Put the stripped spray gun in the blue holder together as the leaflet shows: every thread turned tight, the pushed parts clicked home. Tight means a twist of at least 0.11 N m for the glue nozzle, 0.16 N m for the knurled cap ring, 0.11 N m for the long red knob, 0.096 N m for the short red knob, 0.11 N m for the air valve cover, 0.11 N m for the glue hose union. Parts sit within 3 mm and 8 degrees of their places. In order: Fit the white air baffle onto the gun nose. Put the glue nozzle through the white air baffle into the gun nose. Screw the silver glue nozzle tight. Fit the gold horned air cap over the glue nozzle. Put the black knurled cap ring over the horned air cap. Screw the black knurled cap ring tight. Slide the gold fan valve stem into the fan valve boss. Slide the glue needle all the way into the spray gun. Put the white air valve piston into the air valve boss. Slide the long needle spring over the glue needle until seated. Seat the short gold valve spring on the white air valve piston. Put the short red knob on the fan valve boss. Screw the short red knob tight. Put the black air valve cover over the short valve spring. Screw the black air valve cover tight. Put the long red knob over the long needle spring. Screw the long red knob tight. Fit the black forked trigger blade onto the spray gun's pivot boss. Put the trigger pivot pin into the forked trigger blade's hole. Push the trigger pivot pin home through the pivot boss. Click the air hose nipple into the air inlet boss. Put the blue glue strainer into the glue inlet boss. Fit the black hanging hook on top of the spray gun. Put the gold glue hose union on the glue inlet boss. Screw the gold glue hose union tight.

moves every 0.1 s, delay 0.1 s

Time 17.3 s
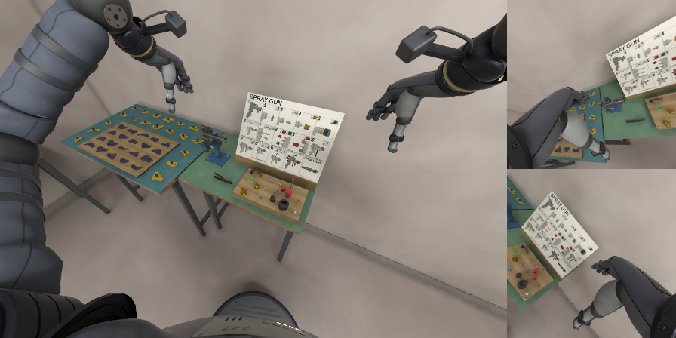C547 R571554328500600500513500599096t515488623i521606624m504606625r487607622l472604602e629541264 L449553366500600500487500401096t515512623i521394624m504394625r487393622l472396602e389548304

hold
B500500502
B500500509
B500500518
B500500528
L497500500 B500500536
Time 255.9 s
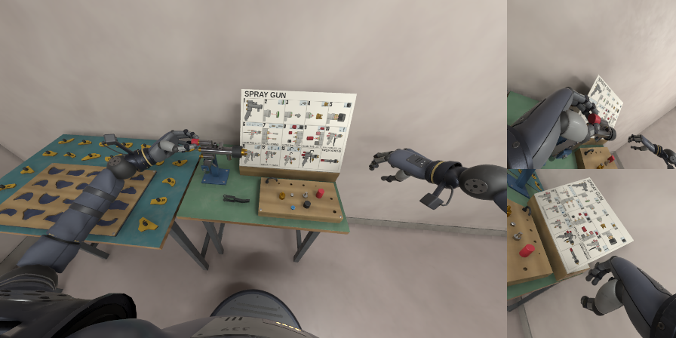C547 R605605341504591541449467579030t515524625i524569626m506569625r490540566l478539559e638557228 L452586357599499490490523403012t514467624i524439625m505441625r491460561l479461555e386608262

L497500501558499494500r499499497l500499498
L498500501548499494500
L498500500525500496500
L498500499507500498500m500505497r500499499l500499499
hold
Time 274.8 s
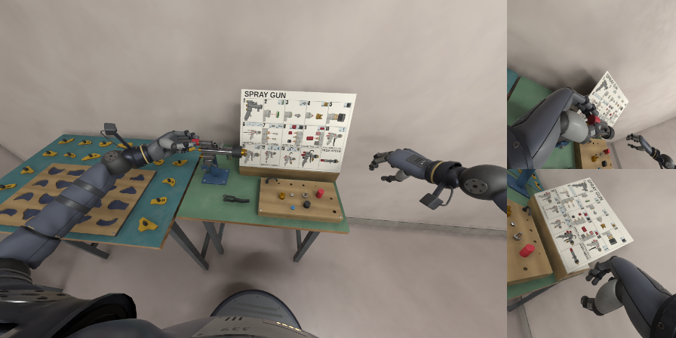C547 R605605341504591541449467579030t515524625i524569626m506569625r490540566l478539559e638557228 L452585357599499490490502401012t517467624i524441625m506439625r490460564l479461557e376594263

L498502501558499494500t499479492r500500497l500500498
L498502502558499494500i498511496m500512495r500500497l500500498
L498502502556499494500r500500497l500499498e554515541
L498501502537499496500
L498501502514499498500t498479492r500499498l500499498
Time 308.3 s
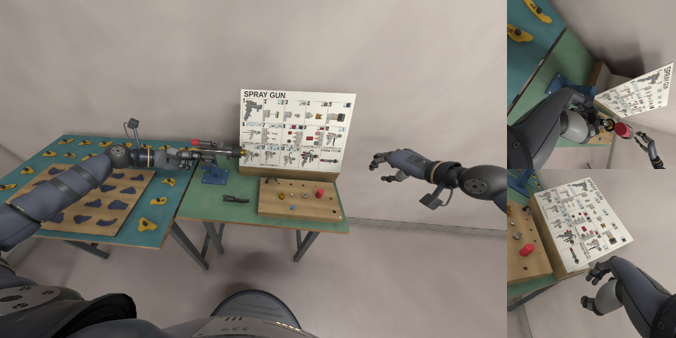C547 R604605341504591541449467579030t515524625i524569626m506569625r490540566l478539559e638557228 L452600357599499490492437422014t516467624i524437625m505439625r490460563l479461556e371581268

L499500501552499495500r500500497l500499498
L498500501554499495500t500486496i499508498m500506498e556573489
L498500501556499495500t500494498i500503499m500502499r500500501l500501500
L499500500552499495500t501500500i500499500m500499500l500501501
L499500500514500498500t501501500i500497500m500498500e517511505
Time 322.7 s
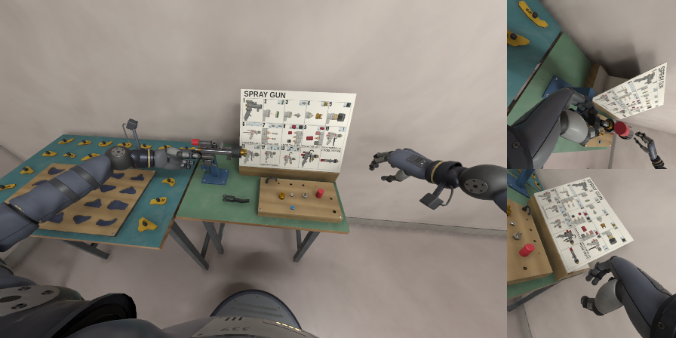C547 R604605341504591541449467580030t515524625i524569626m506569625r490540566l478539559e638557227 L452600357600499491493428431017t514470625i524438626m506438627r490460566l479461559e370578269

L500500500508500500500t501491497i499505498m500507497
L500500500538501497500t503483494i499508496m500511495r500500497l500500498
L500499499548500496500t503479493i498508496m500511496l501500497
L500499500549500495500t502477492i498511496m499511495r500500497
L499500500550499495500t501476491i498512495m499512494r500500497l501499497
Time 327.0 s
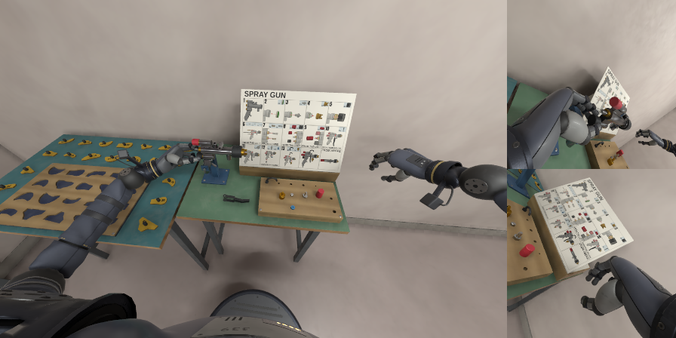C547 R604605341504591541449467579030t515524625i524569626m506569625r490540566l478539559e638557228 L452600357599501490490522403014t517469624i524441625m505439625r490460561l479460556e385607261

L499502501536499495500
L499501501514499498500r500499497l500499498
L499501501
hold
Lt498483494i498509497m500508496r500499499l500500499
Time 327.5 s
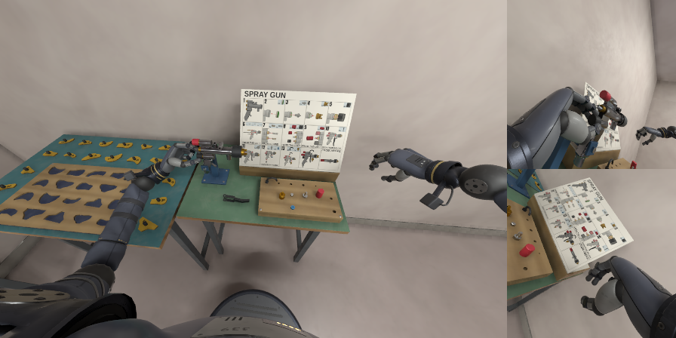C547 R604605341504591541449467579030t515524625i524569626m506569625r490540566l478539559e638557228 L452600357600500491493561421014t517469624i524441625m505440625r490459557l478459553e402619266

Lt499493498i499503499m500503499r499500500
L499501501t500501500i500499500m500499500r500500501l500500501e506503500
Lt500502500i500498500m500498500l500500501
Lt500503500i500497500m500497500
Lt500504500i500497500m500496500
Lt499504500i499494500m500495500r500500502l501501502
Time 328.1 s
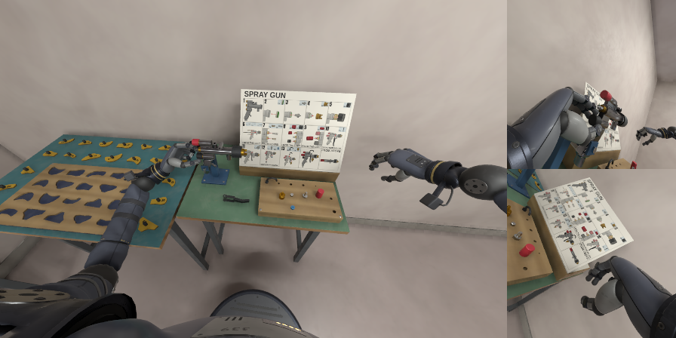C547 R604605341504591541449467579030t515524625i524569626m506569625r490540566l478539559e638557228 L452600357600500491493561421019t517472624i525438625m506437625r490459558l478459553e404620266

L500499500t498502500r500500504l501502503
L500499500498500500500t498500500m501498500r500501503l500501502
L500499500480500501500l500500502e485494488
L500500499459500503500r500500502l500500502
L499499499449500505500r500501503
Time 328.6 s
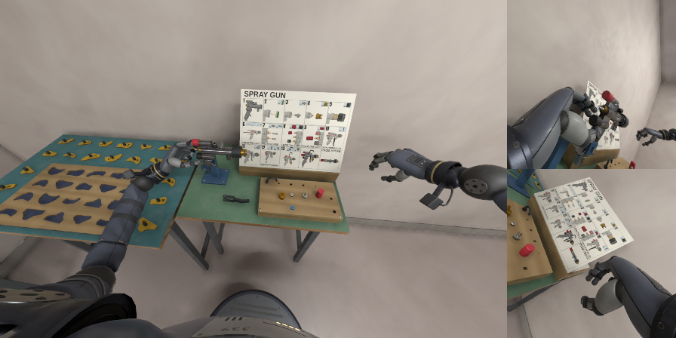C547 R604605341504591541449467580030t515524625i524569626m506569625r490540566l478539559e638557227 L452600358600500491492542410027t515475624i524432625m506432625r491460561l478460556e396616261

L500499499446501505500t500498500i500503500m500502500r500500504l501500503e435437498
L501499500446500504500t500496500i500505500m500505500
L501499501447500505500i500505500
L499499500448500505500t500497500i500505500m500505500
L497500500448499505500t500497500i500505500m499500500
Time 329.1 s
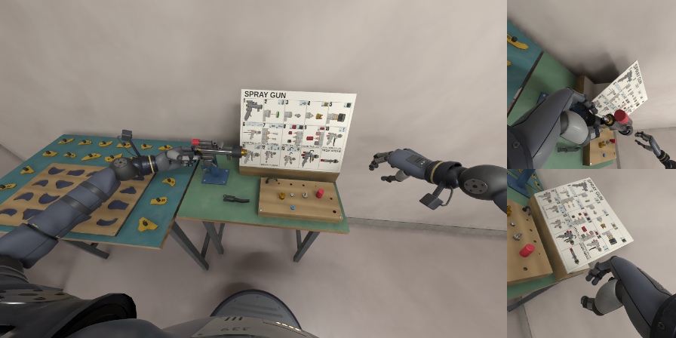C547 R605605341504591541449467579030t515524625i524569626m506569625r490540566l478539559e638557228 L453600357599499490490455411020t515471624i524436626m507436625r491460566l479461559e373588265

L498500500474499503500i500506500
L499500500515500499500t499500500i500501499m500502499
L501500499542501496500t501491498i499504498m500507498r499500499l500500499
L501500499550500496500t501482494i498508496m500510496r500500497l500500497
L500500500551499495500t502477492i498512496m500511496
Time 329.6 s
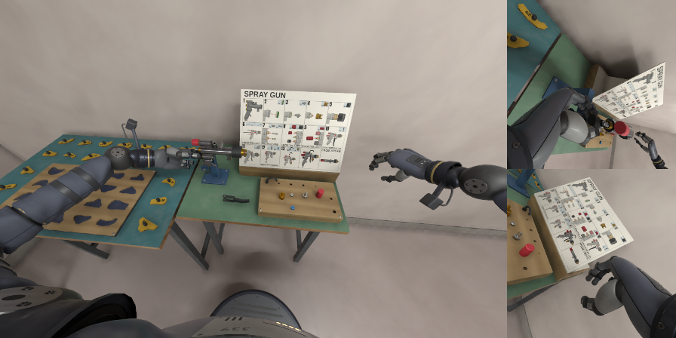C547 R604605341504591541449467579030t515524625i524569626m506569625r490540566l478539559e638557228 L452600357599500490491444418017t516470624i524439625m506437625r490460566l479461559e371583267

L499500500553499495500r500500497
L498501501555499494500t501478492i498512496m500511496r500500497l501500498e561571494
L499501501556499494500t499478492l501499498
L499500501549499495500r500500497l500499498
L499501500528499496500t494479492m500508496r500500497l500500498
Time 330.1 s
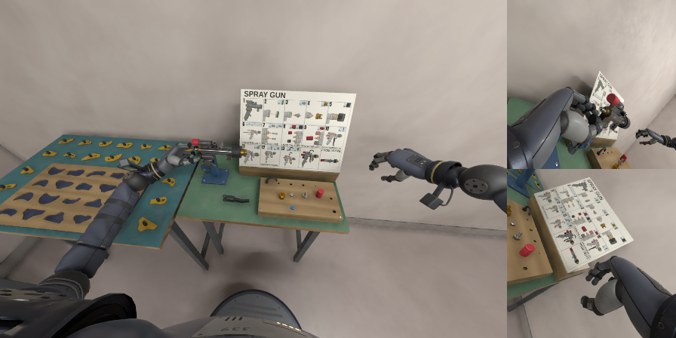C547 R604605341504591541449467579030t515524625i524569626m506569625r490540566l478539559e638557228 L452600357600501490491540409012t521468624i524441625m506440625r490460561l479460555e397617262

Lt491479492l500500498
hold
Lt489479492r499499498l500499498
Lt495487496i499508498m500505498r500499499l500500499
L499500501t498497499i500502499m500501499r500500501l500500501
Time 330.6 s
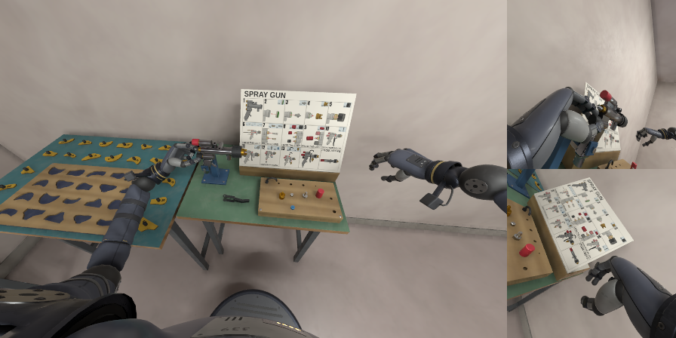C547 R604605341504591541449467579030t515524625i524569626m506569625r490540566l478539559e638557228 L452600357600499491493561421012t523468624i524441625m506441625r490460557l479459552e405621266

Lt500501500i500499500m500499500
Lt500502500i500498500m500497500
Lt499503500i500496500m500496500
Lt498505500i500493500m500494500
Lt494505500r500500503l500500502
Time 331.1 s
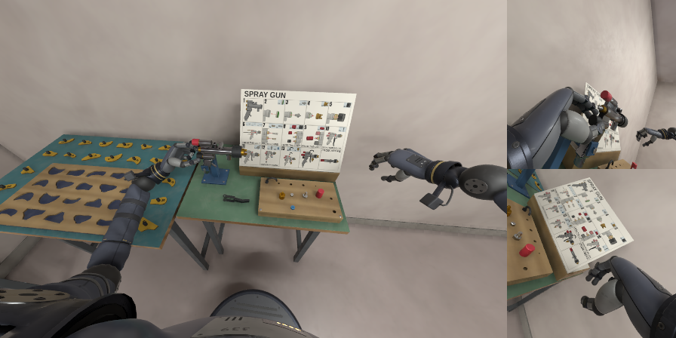C547 R604605341504591541449467579030t515524625i524569626m506569625r490540566l478539559e638557228 L452600358600499491493561421019t524471624i524437625m506437625r490460559l478460553e405621266

Lt493503500m500496500r500500504
L500500500494500501500m500498501r500501503
L500499500474500503500t497500501r500500502l500500502e470486485
L500499499455501504500r500500502
L499499498448500504500t499499500e437449488
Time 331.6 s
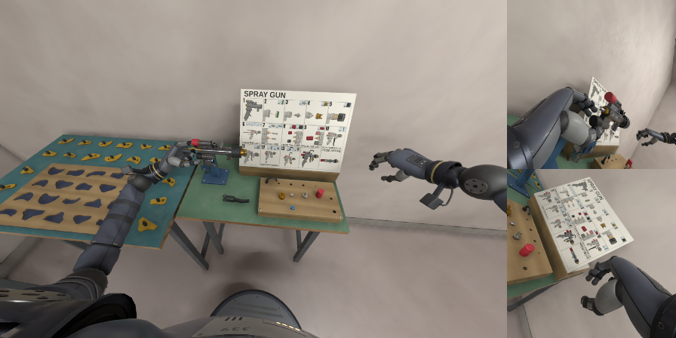C547 R604605341504591541449467580030t515524625i524569626m506569625r490540566l478539559e638557227 L452600358600500491491538408028t516475624i524432625m506432626r491460563l478460556e400619263

L500500499454500504500t499494500i499506500m500506500r500499503l501501503
L500500500474499502500t499494500
L500500501491499501500t499495500i500506500m500506500
Lt500500499i500506500m500506500
Li500506500m500506500
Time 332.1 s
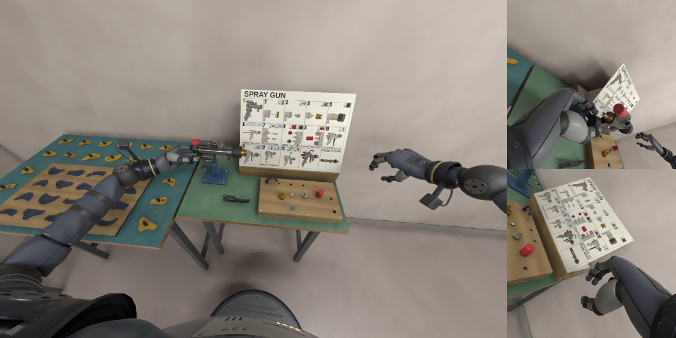C547 R604605341504591541449467580030t515524625i524569626m506569625r490540566l478539559e638557228 L452600358600499491491485402018t515472625i524438626m506438626r491459566l479461559e379599261

Li500506499m500501499
Lt501489498i499504498m500505497
Lt502476493i498508496m499510494r499500497l500500498
Lt503469489i497512495m499514493
Lt502475491i498510496m499512494r500500497l501500497
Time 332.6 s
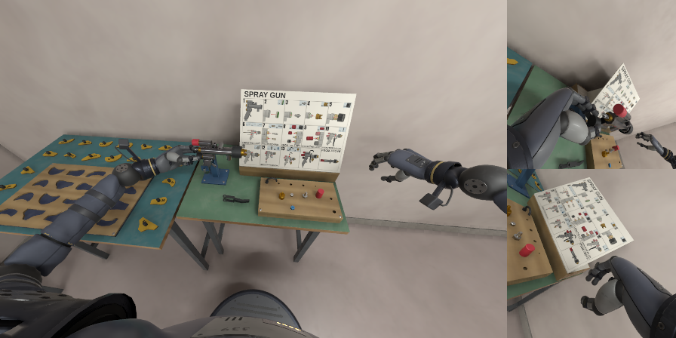C547 R604605341504591541449467579030t515524625i524569626m506569625r490540566l478539559e638557228 L452600358600500491491485402014t516470624i524442625m506440625r490459565l479461558e379599261

Lt501477492r500500497
Ll501500498
L499501500506500500500r500500497l500500498
L499501500521500498500
L500501500534500497500t501474490i498512496m500514494r500500497l500500498e540545498
L499501500540500496500t500471488i498514494m500514493l500499498
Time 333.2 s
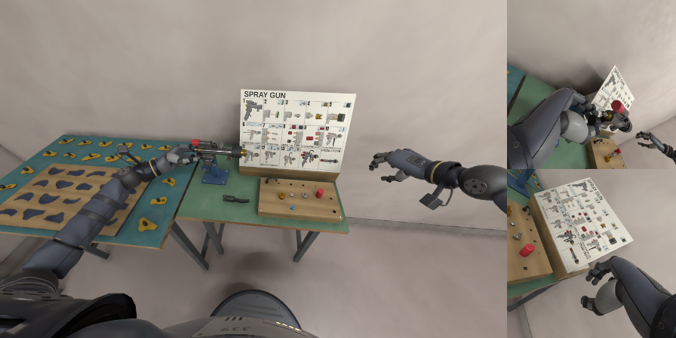C547 R604605341504591541449467579030t515524625i524569626m506569625r490540566l478539559e638557228 L452600358600500491491513401013t518470624i524441625m505441625r490460560l479460554e388610260

L499500501540500496500t499468486i497517493m500515493r500499497l500499498
L500499500533500497500t496469486m500514493l500499498
L499499500524500498500t492469487m500512494
L499498499512500498500t490470487i496518493r499499499l500499499
L499499499504500499500
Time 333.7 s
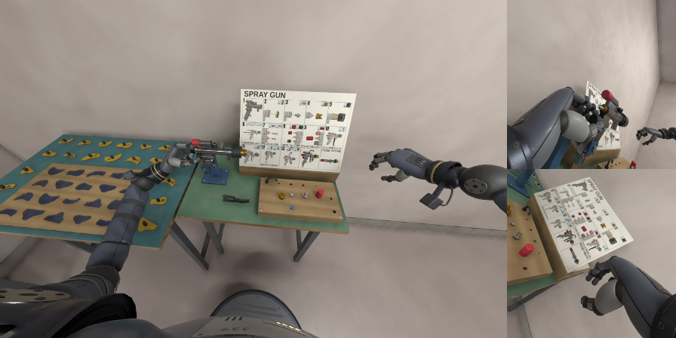C547 R604605341504591541449467580030t515524625i524569626m506569625r490540566l478539559e638557227 L452600358600500491493560420010t524468624i524441625m505444624r490459557l478459551e405621265

Lt488470486r500498499
hold
Lt495480493i498513495m501508496r500499500
Lt498495499i500503499m500502499r500501500
Lt500501500i500499500m500499500
Lt499502500i500498500m500497500
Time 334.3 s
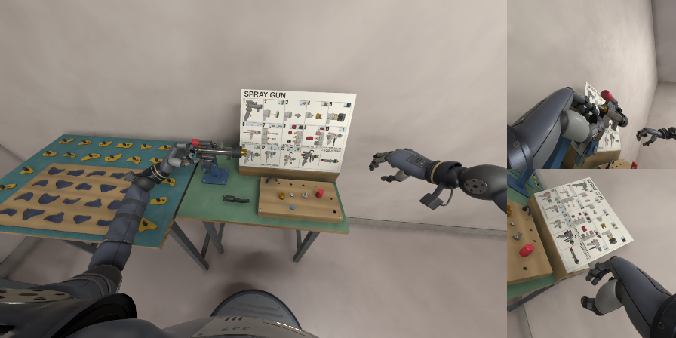C547 R604605341504591541449467580030t515524625i524569626m506569625r490540566l478539559e638557227 L452600358600500491493561421012t525469624i524439626m504443625r490458556l478458551e406621266

L500499500t499503500i499496500m500496500
Lt498505500i499494500m500493500r500500501l500500501
Lt494508500i500493500m501489500r500501502l501502503
Lt493505500m502492500r500501506l501502505
Lt493502500r500501504l500501503
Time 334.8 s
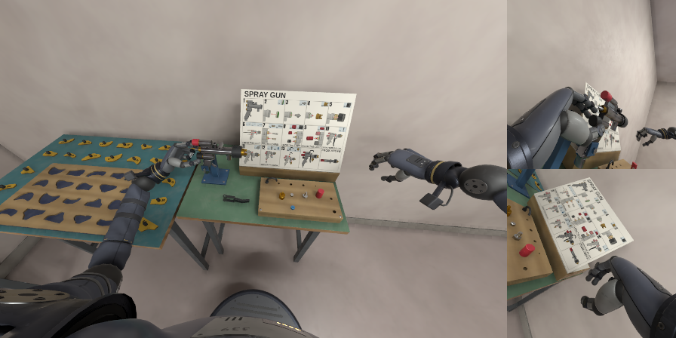C547 R604605341504591541449467579030t515524625i524569626m506569625r490540566l478539559e638557228 L452600358600500491493561421028t521476624i523432626m505433625r490459558l479460553e406621266

Ll500500502
L496500500t498500500i500499499m500498500r500500502l500500502e494497500
L483500500500500502500
L474498496500500506500i500499500r500500502
L475495481502501514500t499501500r500500502l500500502
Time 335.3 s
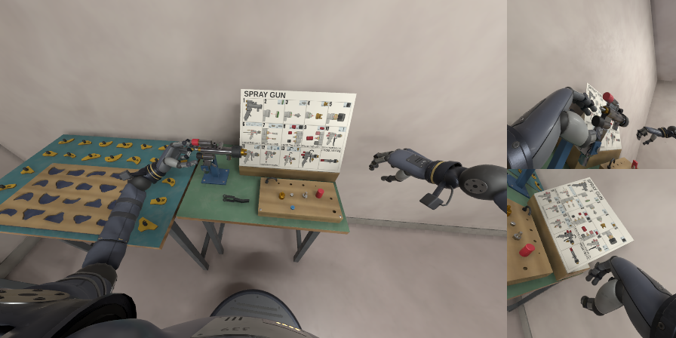C547 R604605341504591541449467579030t515524625i524569626m506569625r490540566l478539559e638557227 L445600357600504491491561421032t516476624i524430625m506429625r490460563l478460557e401619266

L486493465504503520500r500500502
L507491457506504520500r500500502
L526491458507505518500r500500502
L538493463508505516500l501501501e484489480
L544494470508505514500e488490489
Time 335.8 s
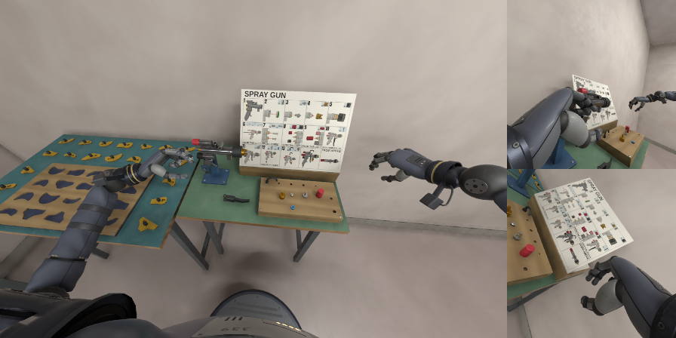C547 R605605341504591541449467579030t515524625i524569626m506569625r490540566l478539559e638557228 L449597339592536487466561429033t515477624i524430626m506429625r490460566l478460559e389612254

L548495475508506513500e492491501
L550496479507506512500e494492511
L552497484507506512500
L553497489507506512500
L554498493507507511500
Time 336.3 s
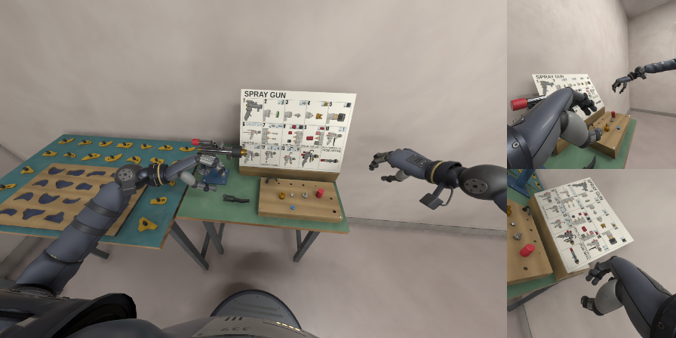C547 R604605341504591541449467580030t515524625i524569626m506569625r490540566l478539559e638557228 L479596325577561484442559444033t515477624i524430626m506429625r490460566l479461560e384607259

L555499496507507511500
L555500500507506511500
L555501502507506510500
L556503505507507511500
L556504507507507511500
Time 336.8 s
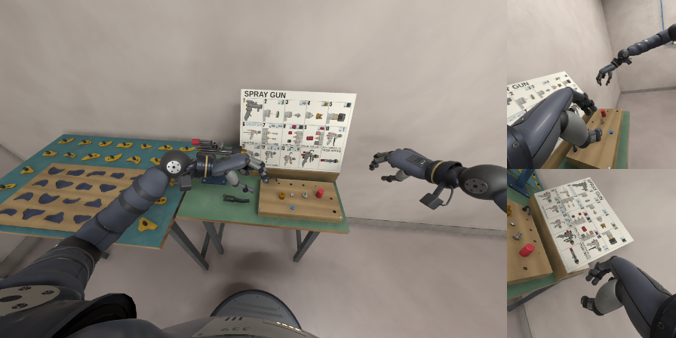C547 R605605341505591541449467580030t515524625i524569626m506569625r490540566l478539559e638557228 L505597324563576484426553459033t515477624i524430626m506429625r490460566l479461560e395607280

L555505509507507511500
L555506511507508512500
L554508513507508512500
L553510515507508512500
L553513516507509513500
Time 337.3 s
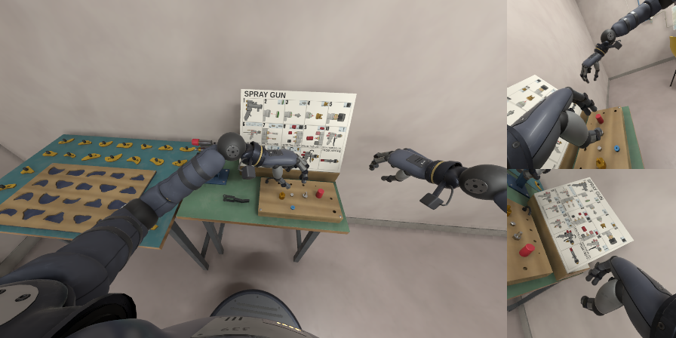C547 R604605341505591541449467580030t515524625i524569626m506569625r490540566l478539559e638557227 L534602330543589487411539477033t515477624i524430626m506429625r490460566l479461560e423604303

L551516517507509514500
L547519516507510515500
L540522515508510515500
L532524512508510514500e545474508
L523524509506509513500e535472507
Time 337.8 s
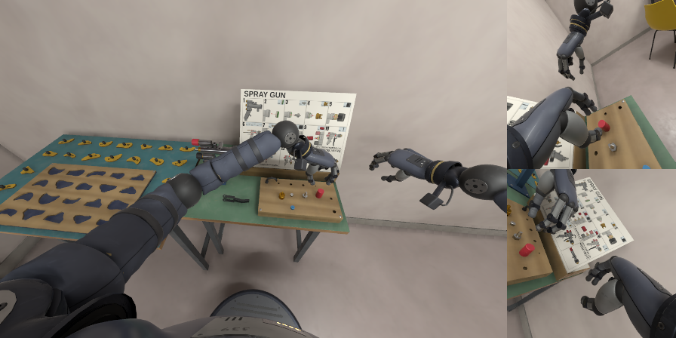C547 R604605341504591541449467580030t515524625i524569626m506569625r490540566l478539559e637557227 L557612338516599494401516499033t515477624i524430626m506429625r490460566l479461560e453592314

L514522506505508511500e525475506
L506519504504506508500e516482504
L502513502503503504500e506491502
L500508500e500497501
Le499497502
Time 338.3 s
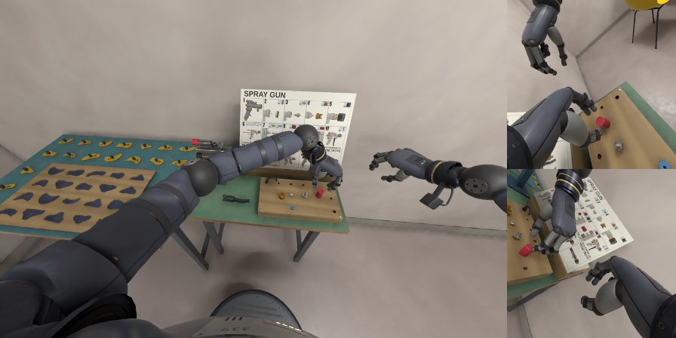C547 R604605341504591541449467579030t515524625i524569626m506569625r490540566l478539559e638557228 L562623340500600500401500511033t515477624i524430626m506429625r490460566l479461560e465581316

L500501500
hold
hold
hold
L500505500e499497501
L500510500e499498501
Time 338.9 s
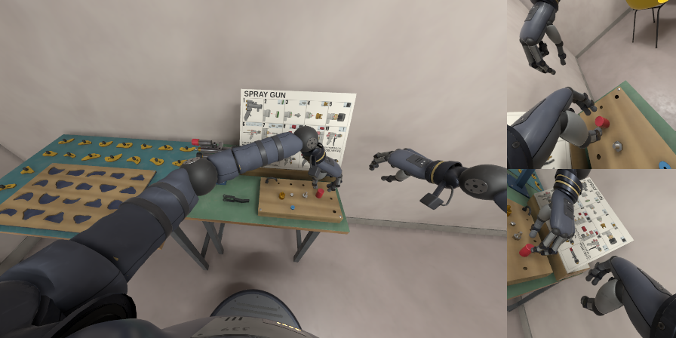C547 R604605341504591541449467579030t515524625i524569626m506569625r490540566l478539559e638557228 L563623340500600500401500511033t515477624i524430626m506429625r490460566l479461560e465579317

L500512501
L500512500t500497501i500505500m501503501e500500500
L500509500t500496501i500506500m501504501e499497501
L499506500t500495500i500506500m500505500e499497501
Lt500494500i500506500m500506500
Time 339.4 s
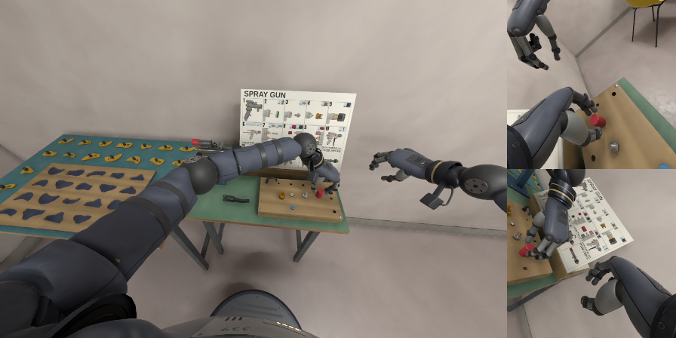C547 R604605341504591541449467579030t515524625i524569626m506569625r490540566l478539560e638557227 L563629340500600500401500511028t515475625i524433626m507431626r490460566l479461560e465579317

Lt500494500i500506500m500506500
Lt500495500i500506500m500505500
Lt500500499i500501499m500506499
Lt500495499i499504499m500502499
Lt501487497i499506498m500504498r500500498l500499498
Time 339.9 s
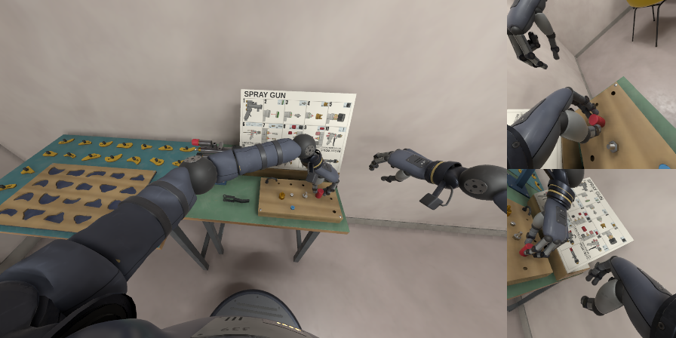C547 R604605341504591541449467580030t515524625i524569626m506569625r490540566l478539559e638557228 L562630340500600500401500511018t515472625i524439626m506439626r490460566l479461560e465579317

Lt501483496i499507498m500504498r500500497l501500497
Lt501485496l501500497
L500500500i498508498m499506498r500500497l501500497
Lr500500497
L500498500499499500500l500500498
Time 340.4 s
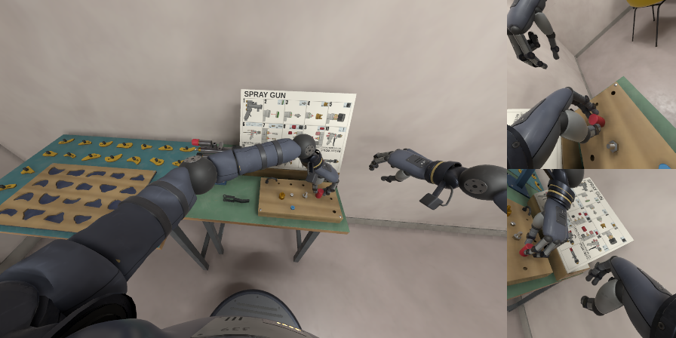C547 R604605341504591541449467579030t515524625i524569626m506569625r490540566l478539559e638557228 L562630340500600500401500511015t515469625i524439626m507439625r491460563l480461556e465579317

L499491500497498499500r500500497l500500498e499493504
L499482501495497498500e495489505
L496472503490495495500r499500497l500499498
L492464505485492493500
L486458509482489492500t501485496i499509497m500506497r500499498l500499498
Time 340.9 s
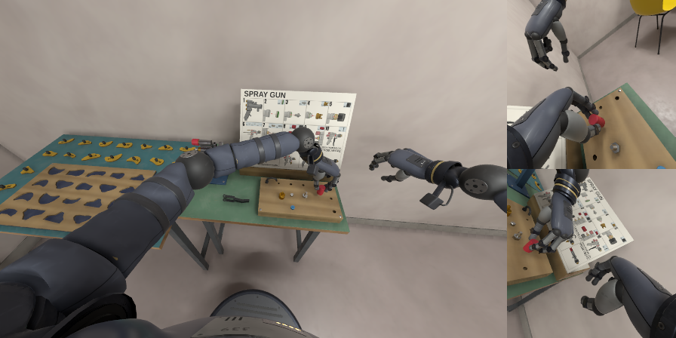C547 R604605341504591541449467579030t515524625i524569626m506569625r490540566l478539559e638557228 L562622341504600491400505505015t515469625i524439626m506439626r491460559l479460553e463576319

L481455511480488491500t501486496
L476455513480488490500r500499499l500499499
L471457513481488490500t501483495i498509497m500507497r499499499e468498504
L467460514482488491500t502482494i498510497e465498502
L465463515483488491500t502481494m500508497r500499499e465500500
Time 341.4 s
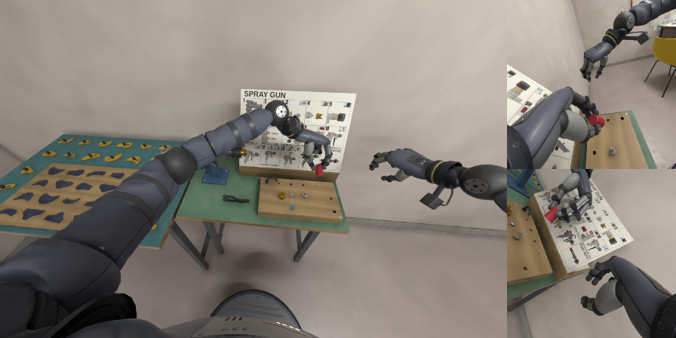C547 R604605341504591541449467579030t515524625i524569626m506569625r490540566l478539559e638557227 L552598346526588461404519479015t515469625i525440626m506439625r490459557l478459551e449575321

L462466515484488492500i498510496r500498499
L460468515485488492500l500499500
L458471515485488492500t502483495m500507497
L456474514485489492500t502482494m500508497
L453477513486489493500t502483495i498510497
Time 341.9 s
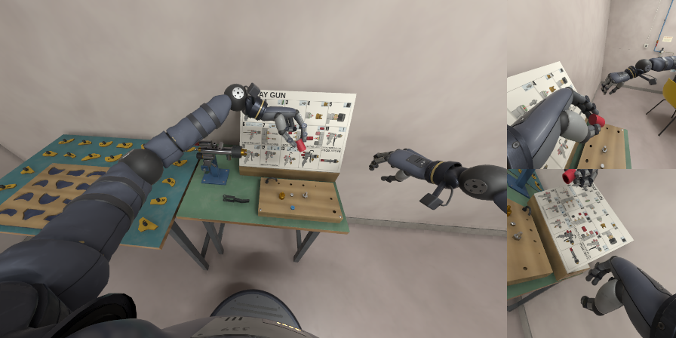C547 R604605341504591541449467579030t515524625i524569626m506569625r490540566l478539559e638557227 L532579354550568446416523451014t515469625i525440626m506439625r490457556l478458551e429576320

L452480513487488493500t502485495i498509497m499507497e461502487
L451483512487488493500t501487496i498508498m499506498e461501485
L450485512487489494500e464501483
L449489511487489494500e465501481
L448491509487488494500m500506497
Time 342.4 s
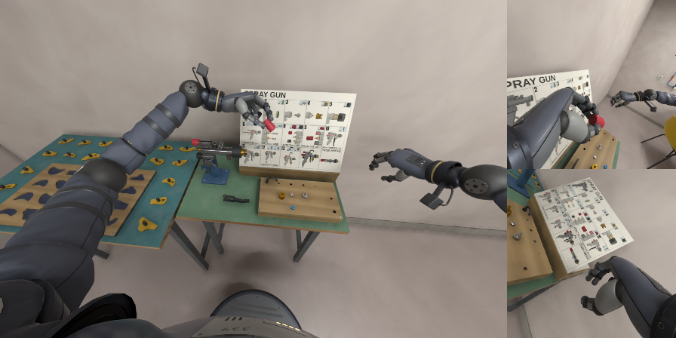C547 R604605341504591541449467579030t515524625i524569626m506569625r490540566l478539559e638557228 L506567361570546445432517429015t515469625i524440626m506439626r490457556l478458551e408577312

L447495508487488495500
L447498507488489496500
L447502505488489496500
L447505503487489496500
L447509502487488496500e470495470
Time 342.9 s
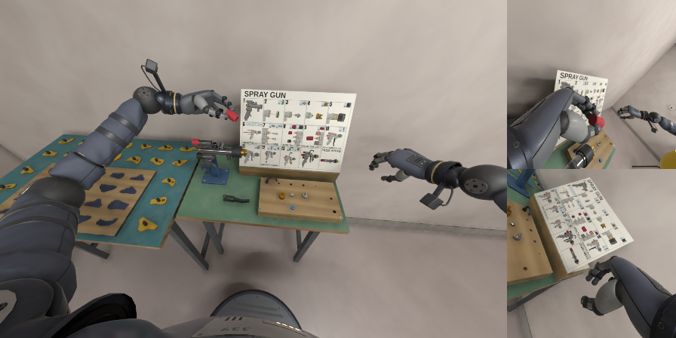C547 R604605341504591541449467579030t515524625i524569626m506569625r490540566l478539559e638557227 L477565366585527454452504413015t515469625i524440626m506439625r490457556l478458551e390578299

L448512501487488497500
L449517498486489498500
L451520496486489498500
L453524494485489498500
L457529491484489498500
